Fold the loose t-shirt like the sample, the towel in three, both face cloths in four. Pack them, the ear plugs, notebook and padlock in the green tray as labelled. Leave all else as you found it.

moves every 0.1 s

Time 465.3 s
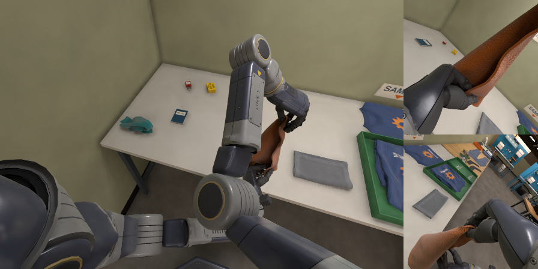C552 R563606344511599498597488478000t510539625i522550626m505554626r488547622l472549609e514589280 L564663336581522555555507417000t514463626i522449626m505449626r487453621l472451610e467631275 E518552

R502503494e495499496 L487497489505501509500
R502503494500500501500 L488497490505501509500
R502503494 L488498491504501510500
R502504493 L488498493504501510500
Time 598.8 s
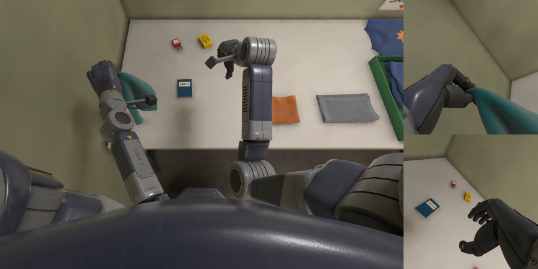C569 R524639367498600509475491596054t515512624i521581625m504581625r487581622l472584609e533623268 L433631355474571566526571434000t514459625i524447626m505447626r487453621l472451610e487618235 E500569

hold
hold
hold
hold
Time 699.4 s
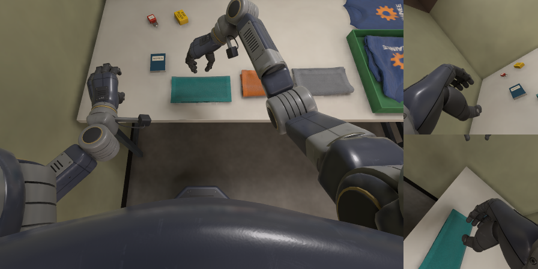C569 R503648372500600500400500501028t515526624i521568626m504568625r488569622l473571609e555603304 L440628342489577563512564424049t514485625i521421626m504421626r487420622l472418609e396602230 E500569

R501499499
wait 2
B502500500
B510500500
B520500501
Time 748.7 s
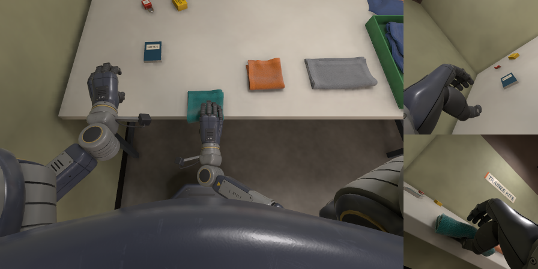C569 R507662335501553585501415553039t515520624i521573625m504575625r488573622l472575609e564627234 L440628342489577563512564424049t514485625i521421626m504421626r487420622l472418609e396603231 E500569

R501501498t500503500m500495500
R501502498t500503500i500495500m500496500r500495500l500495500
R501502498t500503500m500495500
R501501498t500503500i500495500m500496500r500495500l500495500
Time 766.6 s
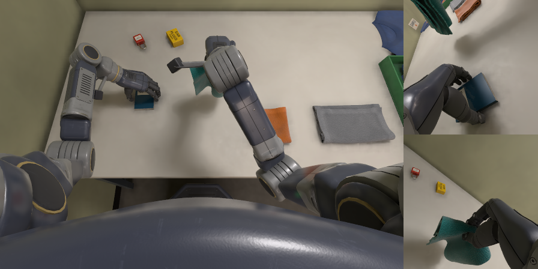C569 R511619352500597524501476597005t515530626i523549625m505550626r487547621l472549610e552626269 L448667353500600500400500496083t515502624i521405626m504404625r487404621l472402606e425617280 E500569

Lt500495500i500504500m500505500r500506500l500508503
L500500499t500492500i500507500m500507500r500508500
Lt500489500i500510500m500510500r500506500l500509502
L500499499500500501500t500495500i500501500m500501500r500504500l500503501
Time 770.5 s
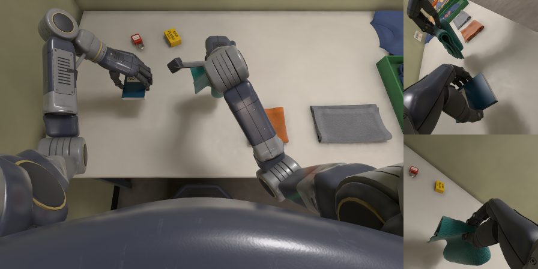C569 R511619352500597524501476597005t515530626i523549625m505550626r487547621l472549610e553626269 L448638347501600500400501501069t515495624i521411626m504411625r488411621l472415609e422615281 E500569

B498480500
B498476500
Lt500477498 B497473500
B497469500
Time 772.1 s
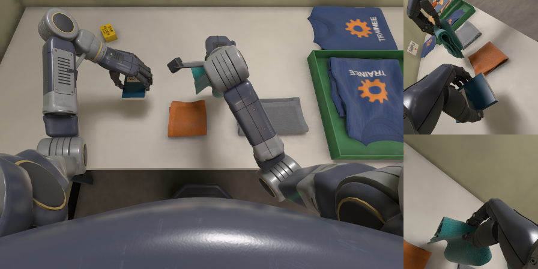C569 R511619352500597524501476597005t515530626i523549625m505550626r487547621l472549610e552626269 L448638347500600500400500501069t515495624i521411626m504411625r488411621l472415609e421615281 E500569

B493434500
B493433500
B493431500
B493429500
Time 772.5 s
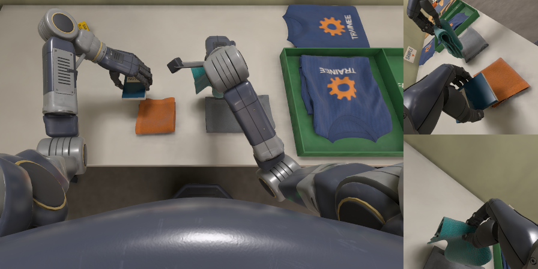C569 R511619352500597524501476597005t515530626i523549625m505550626r487547621l472549610e553626269 L448638347501600500400501501069t515495624i521411626m504411625r488411621l472415609e421615281 E500569

B493428499
B493428499
B493427500
B493426500
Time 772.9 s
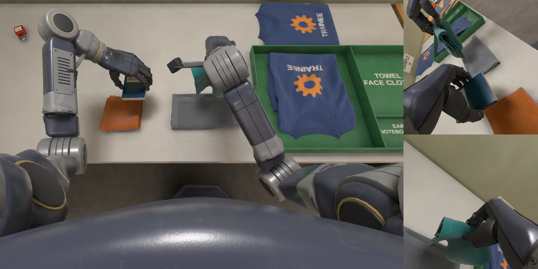C569 R511619352500597524501476597005t515530626i523549625m505550626r487547621l472549610e552626269 L448638347500600500400500501069t515495624i521411626m504411625r488411621l472415609e421615281 E500569

B493426500
B492426500
B492425500
B493425500
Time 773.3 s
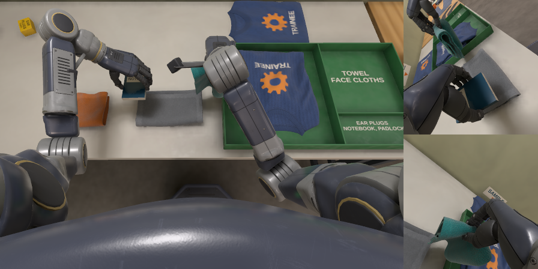C569 R511619352500597524501476597005t515530626i523549625m505550626r487547621l472549610e552626269 L448638347500600500400500501069t515495624i521411626m504411625r488411621l472415609e421615281 E500569

B493426500
B493427500
B493428500
B493428500
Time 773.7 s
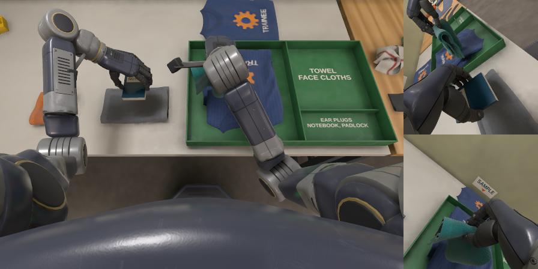C569 R511619352500597524501476597005t515530626i523549625m505550626r487547621l472549610e552626269 L448638347500600500400500501069t515495624i521411626m504411625r488411621l472415609e421615281 E500569

B493429500
B493430500
B493432500
B493434500
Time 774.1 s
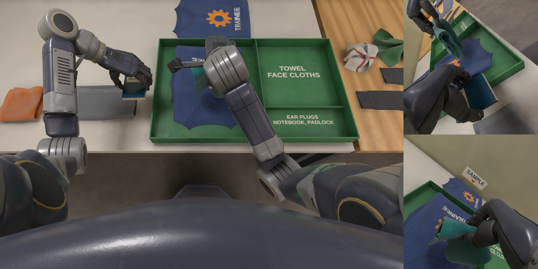C569 R511619352500597524501476597005t515530626i523549625m505550626r487547621l472549610e552626269 L448638347500600500400500501069t515495624i521411626m504411625r488411621l472415609e421615281 E500569

B494436500
B494437500
B494439500
B494442500
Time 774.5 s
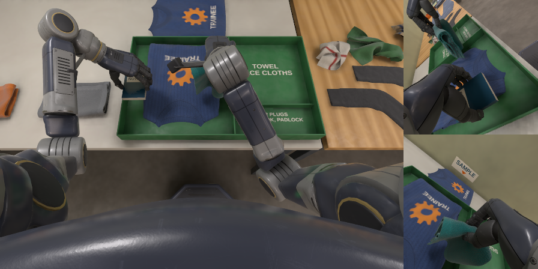C569 R511619352500597524501476597005t515530626i523549625m505550626r487547621l472549610e552626269 L448638347500600500400500501069t515495624i521411626m504411625r488411621l472415609e421615281 E500569

B494444500
B495447500
B495450500
B495452500
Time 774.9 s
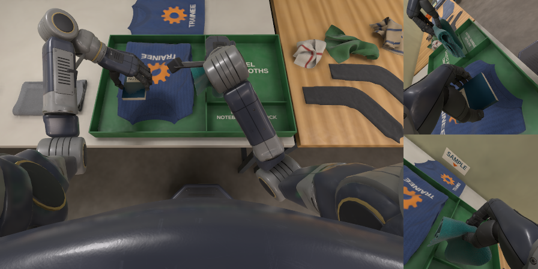C569 R511619352500597524501476597005t515530626i523549625m505550626r487547621l472549610e552626270 L448638347500600500400500501069t515495624i521411626m504411625r488411621l472415609e421615281 E500569

B495455500
B496458500
B496461500
B497465500
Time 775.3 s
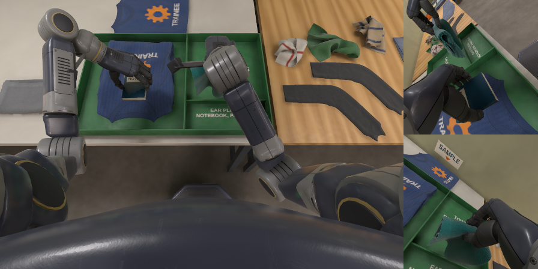C569 R511619352500597524501476597005t515530626i523549625m505550626r487547621l472549610e552626270 L448638347500600500400500501069t515495624i521411626m504411625r488411621l472415609e421615281 E500569

B497468500
B497471500
Lt499477498 B497475500
B498479500
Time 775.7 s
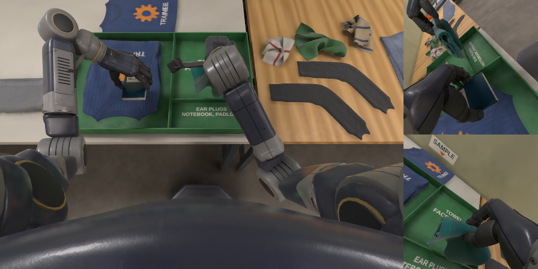C569 R511619352500597524501476597005t515530626i523549625m505550626r487547621l472549610e552626269 L448638347500600500400500501069t515495624i521411626m504411625r488411621l472415609e421615281 E500569

B499482500
B499486500
B499490500
B499493500
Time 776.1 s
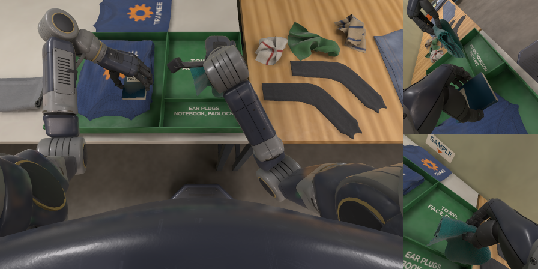C569 R511619352500597524501476597005t515530626i523549625m505550626r487547621l472549610e552626269 L448638347500600500400500501069t515495624i521411626m504411625r488411621l472415609e421615281 E500569

hold
hold
hold
hold
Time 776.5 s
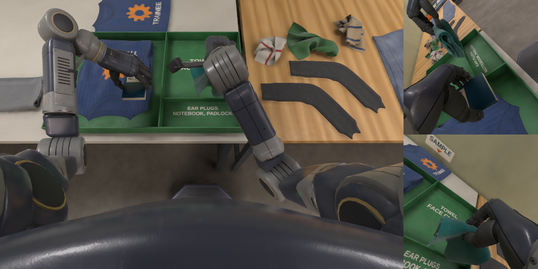C569 R511619352500597524501476597005t515530626i523549625m505550626r487547621l472549610e552626269 L448638347500600500400500501069t515495624i521411626m504411625r488411621l472415609e421615281 E500569

hold
hold
hold
hold
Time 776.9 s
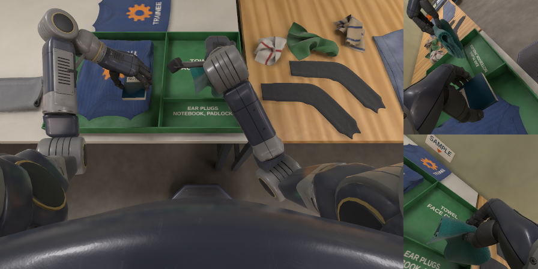C569 R511619352500597524501476597005t515530626i523549625m505550626r487547621l472549610e552626269 L448638347500600500400500501069t515495624i521411626m504411625r488411621l472415609e421615281 E500569

hold
hold
R502500502501500500500
R504500506502500500500
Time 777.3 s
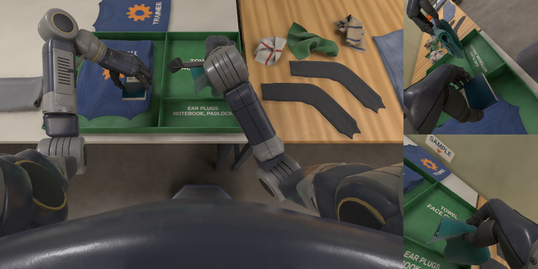C569 R511619353500597525501475597005t515530626i523549625m505550626r487547621l472549610e552626269 L448638347500600500400500501069t515495624i521411626m504411625r488411621l472415609e421615281 E500569

R505501511503500500500
R506502514504500500500
R506502515505500500500
R506503515505500500500
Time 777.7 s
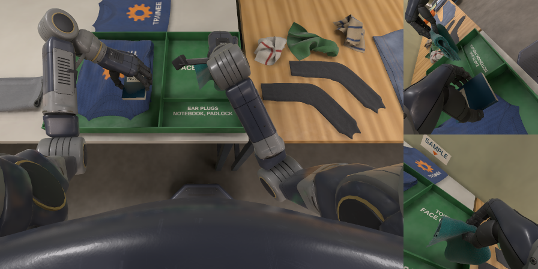C569 R513620359500595530501470595005t515530626i523550625m505550626r487547621l472549610e553626269 L448638347500600500400500501069t515495624i521411626m504411625r488411621l472415609e421615281 E500569

R506503515505500500500
R506504515504500500500
R506504515504500500500
R506503515505500500500
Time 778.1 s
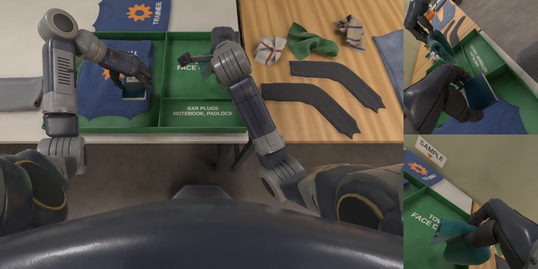C569 R516622366500593536501464593005t515530626i523550625m505550626r487547621l472549610e554626269 L448638347500600500400500501069t515495624i521411626m504411625r488411621l472415609e421615281 E500569

R506504514505500500500
R505504514505500500500m500490495
R505504514505500500500
R505504515505500501500
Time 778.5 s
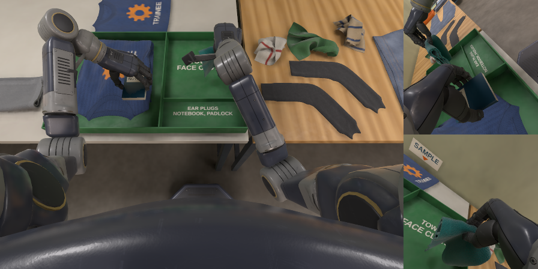C569 R518624373501590543501457590005t515530626i523550626m504550626r487547621l472549610e555626269 L448638347500600500400500501069t515495624i521411626m504411625r488411621l472415609e421615281 E500569

R505505515505500501500
R505505514505500500500
R504505514505500500500
R504505515505499500500t504536485
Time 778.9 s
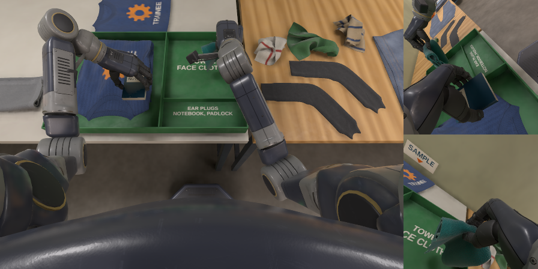C569 R520626381500587549501451587005t515530626i523550626m504550626r487547621l472549610e555626269 L448638347500600500400500501069t515495624i521411626m504411625r488411621l472415609e421615281 E500569

R504505516505500500500
R505505517504500500500
R504506518504500500500
R504506518505500500500
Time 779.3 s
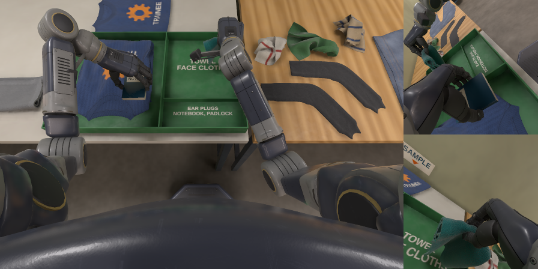C569 R522629389500584554501446584005t515531626i523550626m504551626r487547621l472549610e555625272 L448638347500600500400500501069t515495624i521411626m504411625r488411621l472415609e421615281 E500569

R504506518505500500500
R504507517504500500500
R503508515504500501500
R503508513505500501500
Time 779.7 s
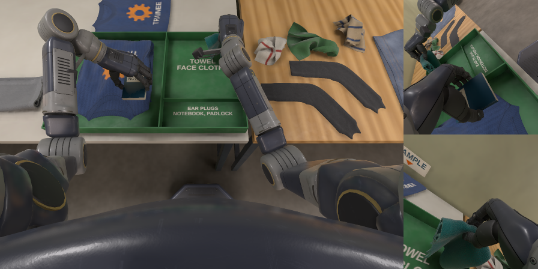C569 R523632397500581559501441581005t515531626i523550626m504551626r487547621l472549610e554624275 L448638347500600500400500501069t515495624i521411626m504411625r488411621l472415609e421615281 E500569

R503509510505500500500
R502509506504500500500
R501511501503500500500
R501513496
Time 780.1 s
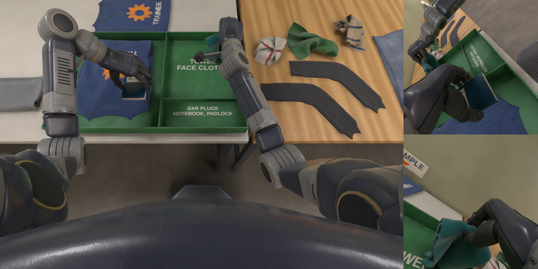C569 R524637401500577564501436577005t515531626i523550626m504551627r487547621l472549610e553623275 L448638347500600500400500501069t515495624i521411626m504411625r488411621l472415609e421615281 E500569

R501514491501500500500
R501514488
R501512487
R501510486
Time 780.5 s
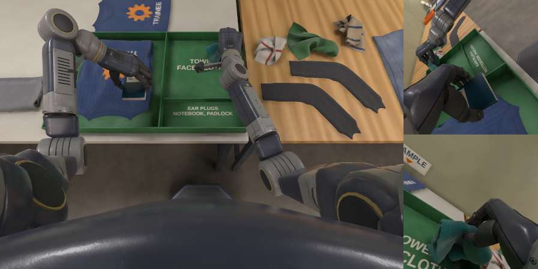C569 R524643397500577564501436577005t515531626i523550626m504551627r487547621l472549610e553625271 L448638347500600500400500501069t515495624i521411626m504411625r488411621l472415609e421615281 E500569

R501509485499500500500
R500508483
R500508483
R501508483
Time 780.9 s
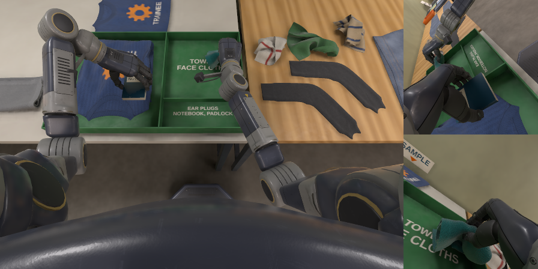C569 R524647390500577564501436577005t515531626i523550626m504551627r487547621l472549610e554627264 L448638347500600500400500501069t515495624i521411626m504411625r488411621l472415609e421615281 E500569

R501507483499500500500
R501508483
R500508484499500500500
R500508484498500500500
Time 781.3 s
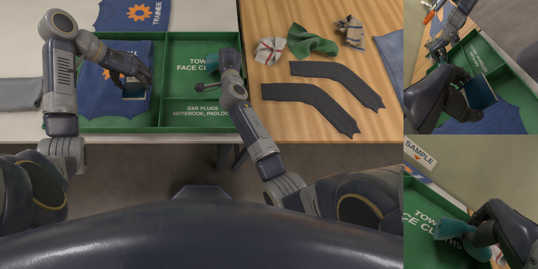C569 R523651383500578562501438578005t515531626i523550626m504551627r487547621l472549610e555628258 L448638347500600500400500501069t515495624i521411626m504411625r488411621l472415609e421615281 E500569

R501508484
R501508484499500500500
R501505487
R501504491499500500500
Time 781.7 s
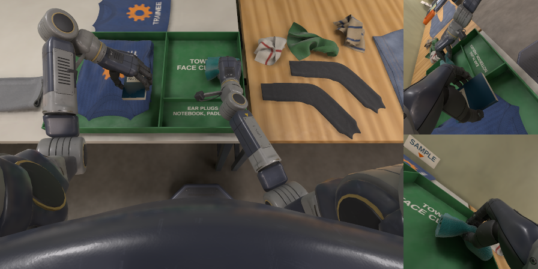C569 R524655377501579561500439579005t515531626i523550626m504551627r487547621l472549610e556629253 L448638347500600500400500501069t515495624i521411626m504411625r488411621l472415609e421615281 E500569

R500502495
hold
hold
hold
R501500497
